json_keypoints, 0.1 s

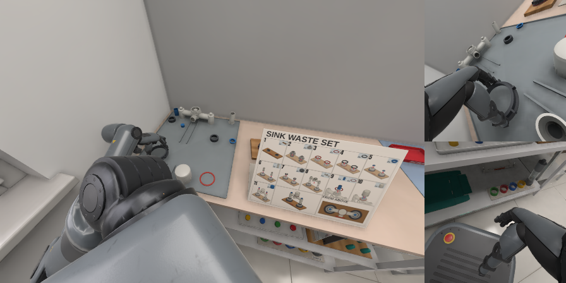R 190 -66 437, -37 37 -85, 90 -9 -43, 96, tips 17 -13 122, 29 106 123, 6 107 125, -18 107 121. L 145 594 880, 1 0 -100, -94 -35 -1, 81, tips 15 2 124, 28 -96 127, 6 -95 125, -13 -40 62. Base. Head 54 46. Camera 97 65 1420, 41 56 -72, 81 -59 0
{"right": {"points": [234.7, -110.4, 539.1, 138.1, -60.5, 461.9, 242.4, -70.7, 412.1], "thumb": [16.9, -12.7, 121.9], "index": [29.1, 106.0, 123.5], "middle": [5.6, 107.1, 124.6], "ring": [-18.0, 106.9, 121.1]}, "left": {"points": [143.5, 593.6, 1000.0, 97.1, 576.3, 879.5, 192.1, 611.7, 880.5], "thumb": [14.9, 2.3, 124.3], "index": [28.0, -95.7, 126.6], "middle": [5.6, -95.3, 124.5], "ring": [-13.2, -40.4, 61.9]}, "base": [0.0, 0.0, 0.000], "head": [0.943, 0.800]}

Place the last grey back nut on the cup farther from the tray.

{"right": {"points": [234.7, -110.4, 539.1, 138.2, -60.5, 461.9, 242.5, -70.7, 412.1], "thumb": [16.8, -12.7, 121.9], "index": [29.1, 105.9, 123.5], "middle": [5.6, 107.0, 124.6], "ring": [-18.0, 106.8, 121.1]}, "left": {"points": [143.1, 593.3, 1046.4, 103.7, 578.7, 926.0, 184.6, 608.8, 926.8], "thumb": [20.1, -46.7, 120.4], "index": [26.1, -74.9, 128.3], "middle": [5.6, -67.6, 120.5], "ring": [-13.2, -40.4, 60.3]}, "head": [0.940, 0.799]}
